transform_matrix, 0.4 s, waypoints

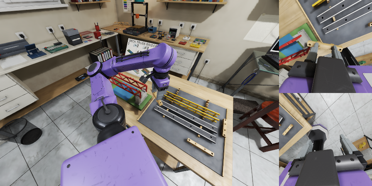R 398 -257 242, 0 0 -100, -1 -100 0, 94. L 329 327 177, 1 -1 -100, -17 -99 1, 47. Head 62 47. Camera 88 70 548, 32 60 -73, 88 -47 0
right matrix: 1.000 -0.009 0.000 0.398 -0.009 -1.000 0.004 -0.257 0.000 -0.004 -1.000 0.242; gripper: 0.094
left matrix: 0.986 -0.169 0.006 0.329 -0.169 -0.986 -0.007 0.327 0.007 0.006 -1.000 0.177; gripper: 0.047
head: 1.083 0.819

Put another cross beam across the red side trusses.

right matrix: 1.000 -0.009 0.000 0.398 -0.009 -1.000 0.003 -0.257 0.000 -0.003 -1.000 0.242
left matrix: 0.790 -0.613 0.006 0.271 -0.613 -0.790 -0.005 0.473 0.008 0.000 -1.000 0.203; gripper: 0.037
head: 1.080 0.819
